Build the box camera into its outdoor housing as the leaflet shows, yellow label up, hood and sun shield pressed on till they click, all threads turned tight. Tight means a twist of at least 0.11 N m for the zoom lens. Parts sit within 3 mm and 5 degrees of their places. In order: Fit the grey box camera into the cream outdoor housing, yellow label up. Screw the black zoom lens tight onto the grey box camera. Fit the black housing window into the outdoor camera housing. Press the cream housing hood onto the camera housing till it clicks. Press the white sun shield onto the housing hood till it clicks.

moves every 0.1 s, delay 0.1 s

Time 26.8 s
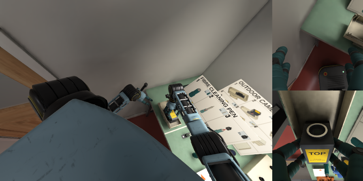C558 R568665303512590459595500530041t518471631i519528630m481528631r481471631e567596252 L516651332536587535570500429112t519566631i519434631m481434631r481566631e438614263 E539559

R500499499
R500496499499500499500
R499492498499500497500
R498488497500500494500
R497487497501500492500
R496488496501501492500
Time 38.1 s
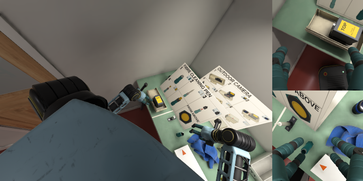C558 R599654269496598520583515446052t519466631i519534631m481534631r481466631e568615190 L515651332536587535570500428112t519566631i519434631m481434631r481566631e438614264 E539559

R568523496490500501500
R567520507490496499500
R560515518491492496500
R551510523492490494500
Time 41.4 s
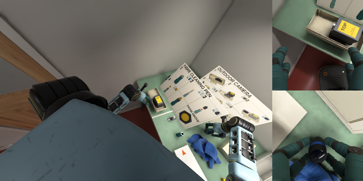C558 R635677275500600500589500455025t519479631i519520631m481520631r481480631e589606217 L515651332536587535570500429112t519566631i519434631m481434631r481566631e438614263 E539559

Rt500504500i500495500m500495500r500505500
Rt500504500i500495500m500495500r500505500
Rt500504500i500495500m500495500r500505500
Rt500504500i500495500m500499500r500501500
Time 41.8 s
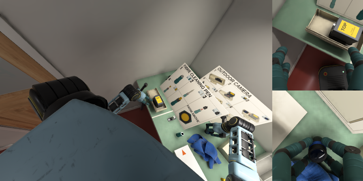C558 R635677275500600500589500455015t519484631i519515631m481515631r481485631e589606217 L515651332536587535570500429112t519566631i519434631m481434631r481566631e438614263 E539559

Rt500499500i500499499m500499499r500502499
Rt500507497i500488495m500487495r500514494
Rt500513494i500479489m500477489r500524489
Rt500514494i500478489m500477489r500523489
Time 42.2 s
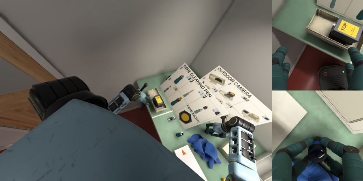C558 R635677275500600500589500455011t519486630i519513631m481513631r481486631e589606217 L515651332536587535570500429112t519566631i519434631m481434631r481566631e438614263 E539559

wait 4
R499499500
hold
hold
R499484498501502500500
R500469495503505500500
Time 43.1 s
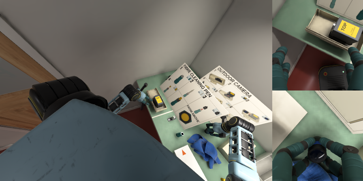C558 R635677275500600500589500455007t519488629i519511630m481511630r481488631e589606217 L515651332536587535570500429112t519566631i519434631m481434631r481566631e438614263 E539559

R502450488505513501500
R503438483507519503500t499512494i500478488m500478488r500524487e503503471
R501430481507520505500t499514493i500475486m500475486r500527485
R496426483506517506500t499516492i500473484m500472483r500529482
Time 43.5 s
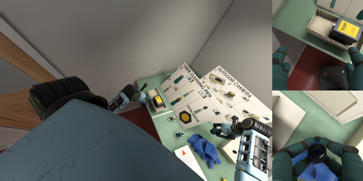C558 R636661272499600506582504442006t519488629i519511630m481511630r481488631e589607210 L515651331536587535570500429112t519566631i519434631m481434631r481566631e438614263 E539559

R488426489503510507500r500529483
R479429496501505508500e514489496
R466437506498498509500e521484500
R454447515497493509500e527478500
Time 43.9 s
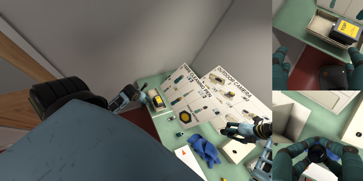C558 R632638269493599511574512433006t519489629i519511630m481510630r481488630e590606205 L515651332536587535570500429112t519566631i519434631m481434631r481566631e438614263 E539559

R443464522495488509500e526478505
R436480525494485509500e522480510
R431498525493483509500e517482514
R430512524493482508500e515483516
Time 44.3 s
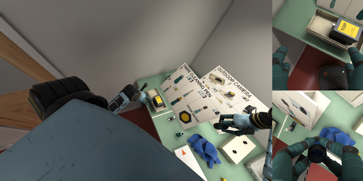C558 R614626277484599504581516443006t519489629i519511630m481510630r481488630e598600206 L515651332536587535570500429112t519566631i519434631m481434631r481566631e438614263 E539559

R431524521494482506500e513484516
R434533516494483504500e509487517
R437540510496486502500e499497515
R439545505497489500500e489508513
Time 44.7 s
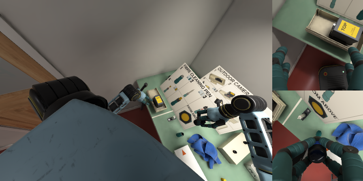C558 R592634283479597492590516459006t519489629i519511630m481510630r481488630e603595211 L515651331536587535570500429112t519566631i519434631m481434631r481566631e438614263 E539559

R442550500499492497500
R445553495501496494500
R449555489503501491500
R452556485506506489500
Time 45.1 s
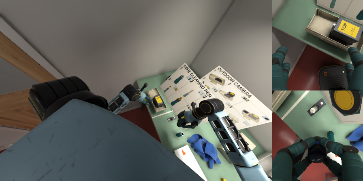C558 R573651283484598489593512466006t519489629i519511630m481510630r481488630e598599214 L515651331536587535570500429112t519566631i519434631m481434631r481566631e438614263 E539559

R459553484507510488500
R467548484508511488500
R479539489506508492500
R489531493504505495500
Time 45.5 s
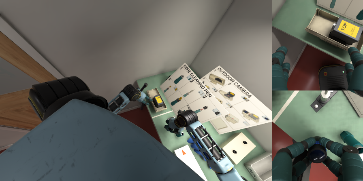C558 R561669279496600496590502457006t519489629i519510630m481510630r481488630e590606210 L515651332536587535570500429112t519566631i519434631m481434631r481566631e438614263 E539559

R496519497
hold
hold
R500500499
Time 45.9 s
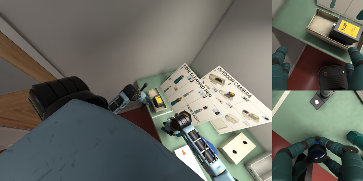C558 R559675278499600499589500455006t519489629i519510630m481510630r481488630e587608208 L515651332536587535570500429112t519566631i519434631m481434631r481566631e438614263 E539559

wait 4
R500500499
hold
R500500499
hold
hold
R500502499
R500504499499500500500
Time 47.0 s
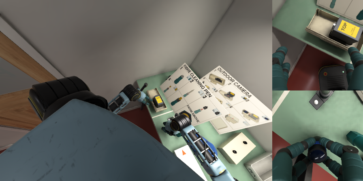C558 R559676278499600499589500455006t519489629i519510630m481510630r481488630e587608208 L515651332536587535570500429112t519566631i519434631m481434631r481566631e438614263 E539559

R499505499
R499505500
hold
R499502500
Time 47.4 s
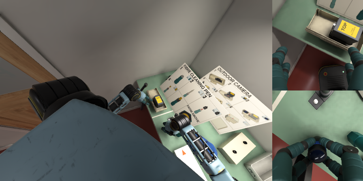C558 R559677278499600498589500455006t519489629i519510630m481510630r481488630e587609209 L515651332536587535570500429112t519566631i519434631m481434631r481566631e438614263 E539559

hold
R499500499
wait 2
Rt499513494i500477487m500477486r500525486
Rt499501499i500492496m500492495r500510495
Rt499487502i500511501m500511501r500490500
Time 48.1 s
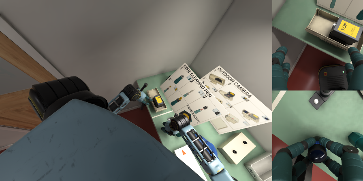C558 R559678278499600498589500455006t519489629i519510630m481510630r481488630e586609209 L515651332536587535570500429112t519566631i519434631m481434631r481566631e438614263 E539559

Rt500483502i500518501m500518501r500483500
Rt500482502i500521502m500520502r500482501
Rt500490501i500515501m500514501
Rt500497500i500506500m500506500r500495500
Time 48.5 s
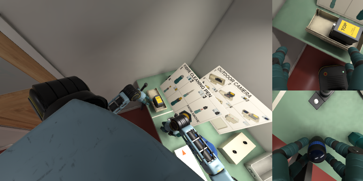C558 R559678278499600498589500455029t519476631i519521631m481521631r481478630e586609209 L515651332536587535570500429112t519566631i519434631m481434631r481566631e438614263 E539559

Rt500501500i500501500m500501500
Ri500499500m500499500r500501500
hold
Ri500499500
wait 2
R500484499 L496496490498508499500t500488500i500512500m500512500r500488500
R500467500 L492493481495516499500
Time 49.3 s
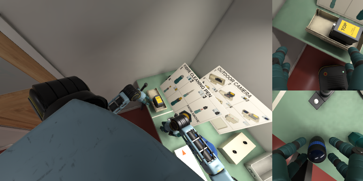C558 R559678278499600498589500455042t519471631i519529631m481529631r481471631e586609209 L515651332536587535570500428112t519566631i519434631m481434631r481566631e438614263 E539559

R502446502502499500500 L489491469492526497500t500489500i500511500m500511500r500489500
R505434504504498500500 L488490462490533494500t500489499i500510499m500510499r500490499
R510426507509496501500 L491490458489537491500t500489500i500511500m500511500r500489500
R516425510513495501500e524483495 L494492457489538488500t500489500i500511500m500511500r500489500
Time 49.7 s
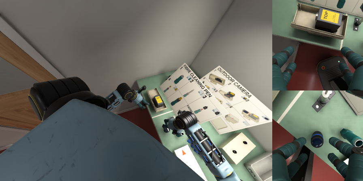C558 R560664278499600500590501456042t519471631i519529631m481529631r481471631e589607208 L513649323544587519551493414089t519552631i519447631m481447631r481553631e429610265 E539559

R521426514517494501500 L500495457490538485500t500488500i500512500m500512500r500488500
R526429517519494500500 L506499457491536481500t500489500i500511500m500511500r500489500
R534441524523494497500 L513503458493534477500t500495500i500509500m500509500r500491500
R541460529526495493500 L519508459494530473500t500497500i500505500m500505500r500495500
